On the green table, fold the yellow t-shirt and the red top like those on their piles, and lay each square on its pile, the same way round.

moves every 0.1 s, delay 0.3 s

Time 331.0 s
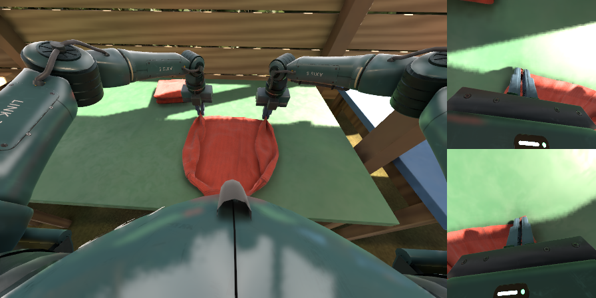C551 R543602374501599513600500492004e583529306 L474600381501599513600500497006e431530315 E503552

R500491497498504500500 L495491496498497500500
R502494497499505500500 L493494496499495500500
R506496496500507500500 L490495496499493500500
R511497495500508500500 L487496497499492500500
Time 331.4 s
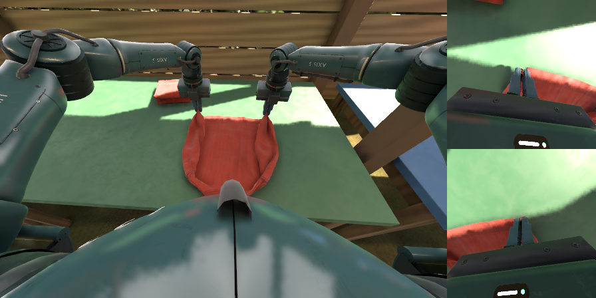C551 R543597372502599511599500489004e583526306 L472596379500599511600500500006e429527314 E503552

R516497495499509501500 L482497497500491500500
R521497495500510501500 L479498497500490500500
R525497494500511500500 L475498497500489500500
R528498493500511500500 L473498497500489500500
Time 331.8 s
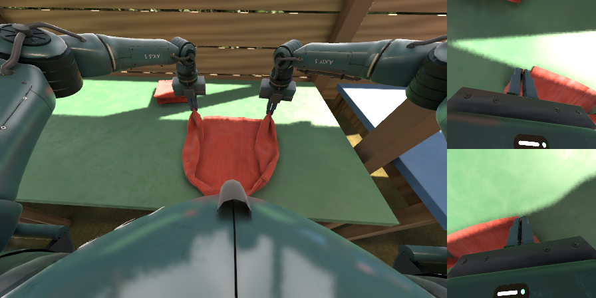C551 R547596371502599510597500477004e587525304 L466595378499600510599500511006e424525313 E503552

R530499492500511500500 L471498497500489500500
R530499492500511500500 L471499496500489500500
R528499491499511500500 L473499495500489500500
R525500490499511499500 L475500494500489500500
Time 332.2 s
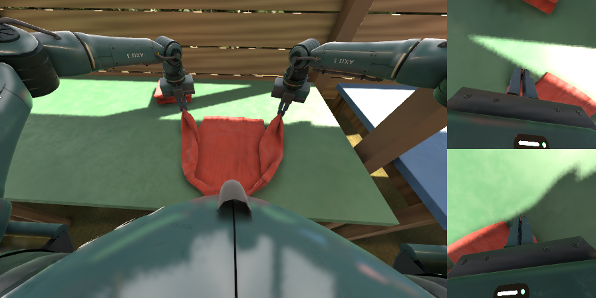C551 R559595368504599510592500461004e596524300 L455594376498600510596499528006e416524310 E503552

R523502488500511499500e515495488 L476501492500489500500e484494491
R521503487500511500500 L477503489499489500500
R520503486500510501500 L478503488499490501500
R519505485500510500500 L479505488500491501500
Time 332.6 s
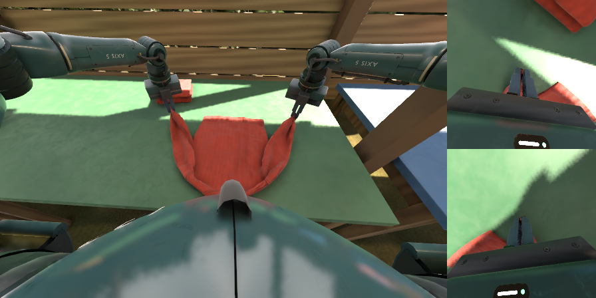C551 R571595363506599509584500446004e603522294 L443594373496599509590499544006e408522306 E503552

R518505485500509500500 L480505487500491500500
R516505486500509500500 L481505487500491500500
R515506486500509500500 L483506488500491500500
R514506487500508500500 L485506489500492500500
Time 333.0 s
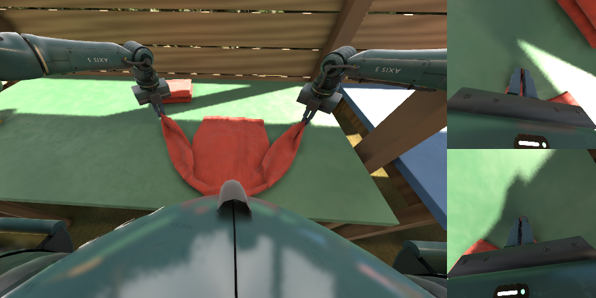C551 R579597357507599508575500434004e610522289 L434596368495600508582500557006e400521302 E503552

R513506488500507500500 L486506490500493500500
R512506489500506500500 L487506491499494500500
R510506491499505500500 L488506492499495500500
R509507491499505500500 L490507492500495500500
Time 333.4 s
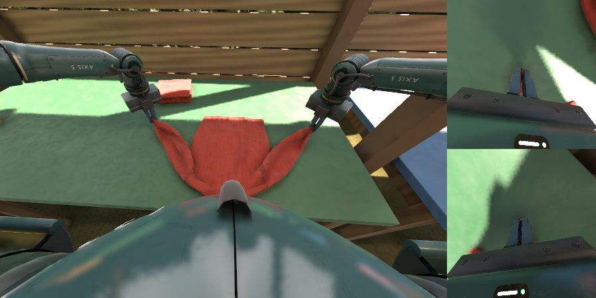C551 R585599351508599507567500426004e615523283 L427598363494599508575499566006e394522297 E503552

R509508491500504500500 L490507492500496500500
R508508492500504500500 L491507493500496500500
R507508493500504500500 L492508493500496500500
R506507494500503500500 L493508494500497500500
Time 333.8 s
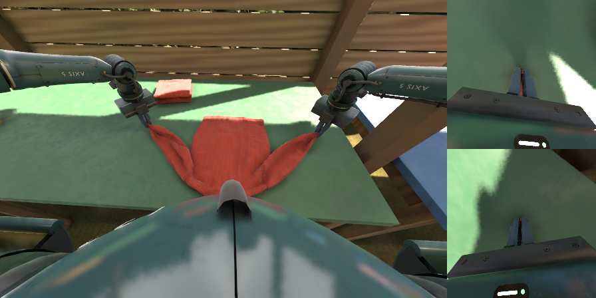C551 R590602347508599506561500421004e618525280 L422601359493600507570500572006e391523294 E503552

R504504496 L496505496
hold
hold
R500500500
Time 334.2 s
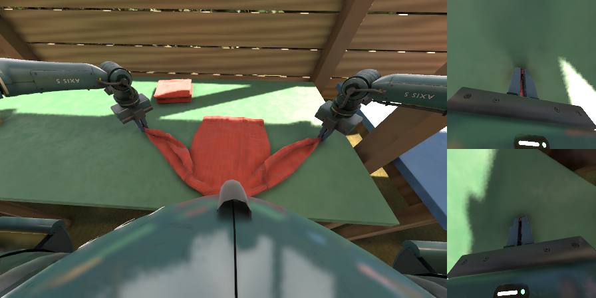C551 R592605345508599506558500419004e620526278 L420604357493600507567500574006e389524292 E503552

hold
L499500500
R502500498500501500500 L498500498500499500500
R504500495500502500500 L496500496500498500500
R506500493500503500500 L494500494500497500500
R506501492500503500500 L493500493500497501500
R507502491500503500500e505497492 L492501492500497501500e492504492
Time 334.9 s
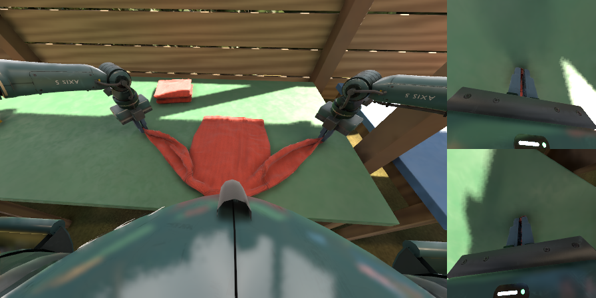C551 R593605343508599506557500418004e621526277 L419604356493600507566500575006e388524292 E503552

R508502490500504500500 L492501491500496500500e490506490
R508501491500504500500 L491501491500496500500e491507491
R507501492500503500500 L492500492500497500500e492504491
R506501493500502500500 L494500494500498500500e494503493
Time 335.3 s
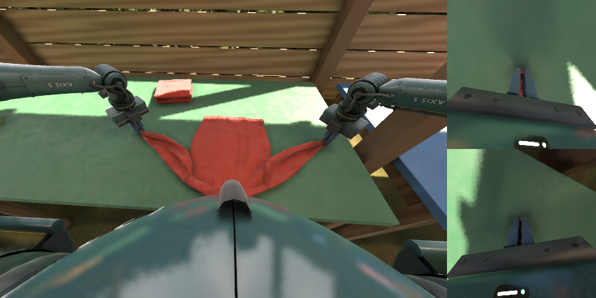C551 R596606340509599506553500415004e623525273 L415605352492599506562500579006e384525288 E503552

R505500494500502500512 L495500495500498500510
R503500497
R502499500500500500522 L498499500500500500522
L499499501
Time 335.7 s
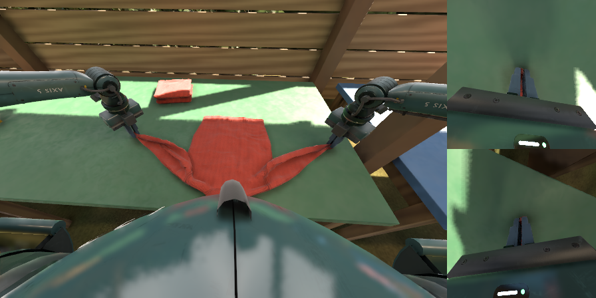C551 R599606337509599505550500413005e625526270 L413604350492599506559500581006e381527285 E503552

R501498500500500500523 L499498501500500500523
R501498500 L499498501
R501498501 L499498501
hold
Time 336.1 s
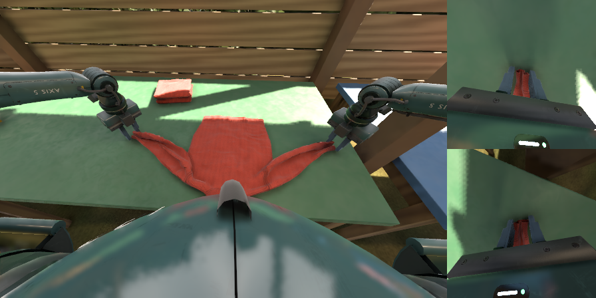C551 R599605336509599505549500413036e625526269 L412604349492599506558500581036e381527285 E503552

L499500500
hold
hold
R499490502500498500500 L500494500
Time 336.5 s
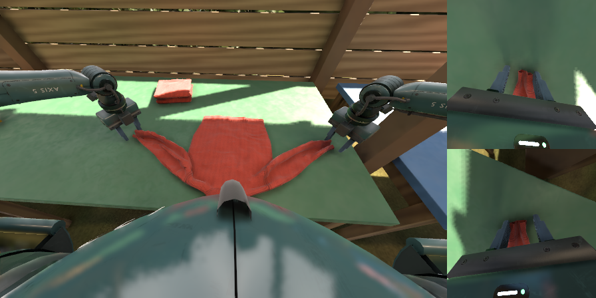C551 R600605337509599505549500413047e625526269 L412603350492599506558500581048e381527284 E503552

R499479504500496500503 L500489501500502500500
R498475504500496500500 L500486502500503500500
R497476503499495500500 L499486502499503500500
R497477502499494500500 L499486502499503500500
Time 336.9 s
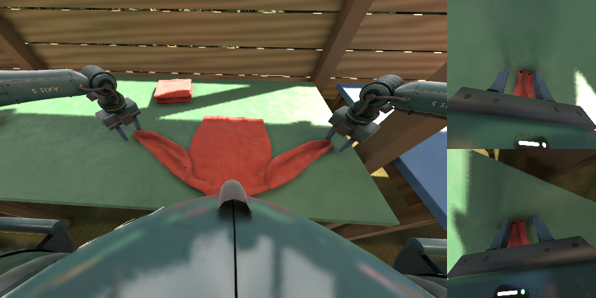C551 R599602337508599506551501414047e625525269 L411602350492599506559500581048e381526284 E503552

R496479501500494500500 L500486502500503500503
R492480499499493500500 L500486502500503500500
R489480497498492501500 L501487503500503500500
R484479494499491501500 L501489504500504500500
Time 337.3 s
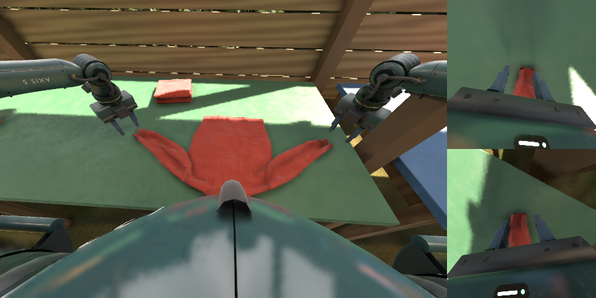C551 R598590339508600506559500419050e625522268 L411595351492600506563500578051e381524284 E503552

R479479491499490501500 L501490504500505500500
R473479489498489501500 L503490504500506500500
R468479487498489502500 L506490505500507500497
R464479484498489502500 L509490506500508500500
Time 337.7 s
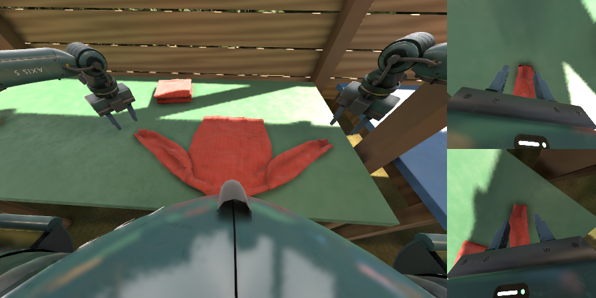C551 R592582337506600505568500427050e625519268 L411590352493600506567500574051e381523284 E503552

R461481483498488502500 L512490507500508500496
R457484483497487502500e489485511 L514490507500508500500
R456488484497487502500 L517491508500508500500
R456493487498488502500 L521491509500508500500
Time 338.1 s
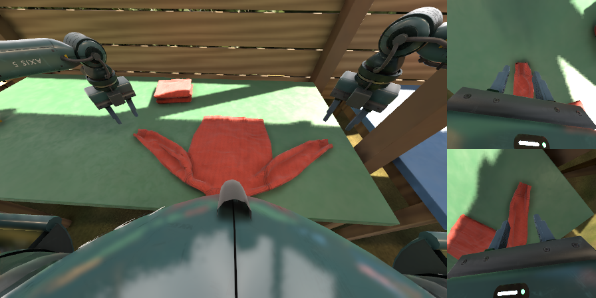C551 R576572329503600503581500441050e623515270 L415585355493600507576500565047e383521286 E503552

R457497489498489503500 L524491509500509500500
R457499491499491504500 L525491509500509500500e515493513
R455500492499492505500 L526492509500509500496e516493513
R454501492499492505500 L528492510500509500500e518493514
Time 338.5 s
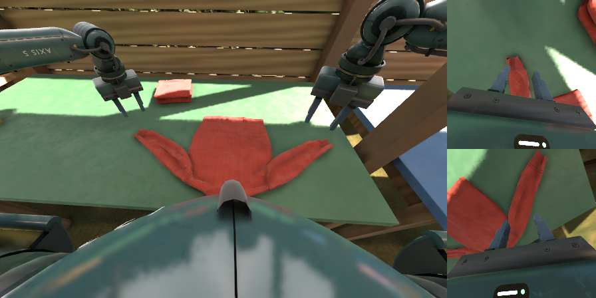C551 R557568323500600500590500457050e616511277 L424581358494600508584501555047e388519291 E503552

R454502493499492504500 L529494510500509500495
R453501493499493505500 L529495509500509499500
R453501494499493505500e472495520 L528496508500509499500
R454502495499493504500 L526496507500509500500
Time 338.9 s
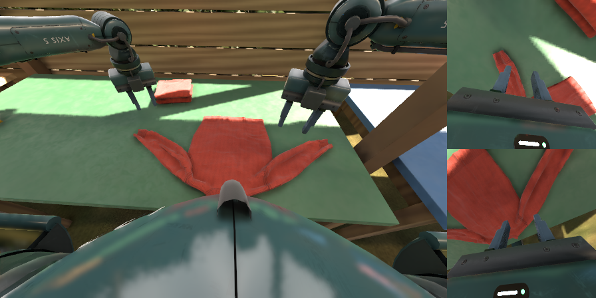C551 R539569320494600498594505467050e607508286 L434578362495600508590501545041e396517297 E503552

R455502496499493504500 L525498507500509500500
R456502495499493505500 L523499507500508500500
R458502496500494504500 L521499505501508500500
R460502497500494504500e471499513 L520500504501508500500
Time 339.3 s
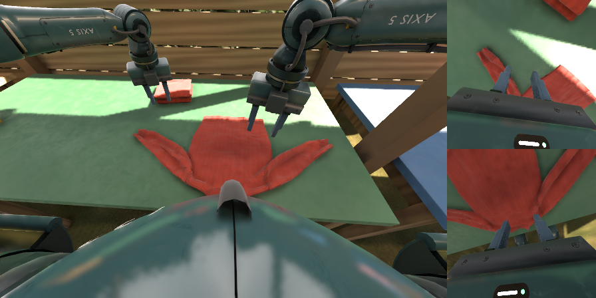C551 R519569317488599496597510478050e594507295 L446576366496600509595501532041e404516303 E503552

R463502498499494504500 L518501504500508500500
R466502499499495503500 L518501504500508499500
R468503499500495503500 L517501504500507499500
R469503499500497503500 L515501503500506500500
